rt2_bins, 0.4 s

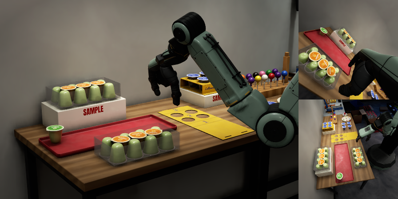R 624 -46 182, -4 -22 -97, 88 -47 7, 50, tips 19 9 149, 19 103 150, 8 53 89, -13 48 79. Camera 9 1258 588, 44 -85 -28, -89 -46 -1

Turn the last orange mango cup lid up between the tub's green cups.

0 128 128 129 128 128 128 144 128 128 128 128 128 128 128 128 128 128 128 128
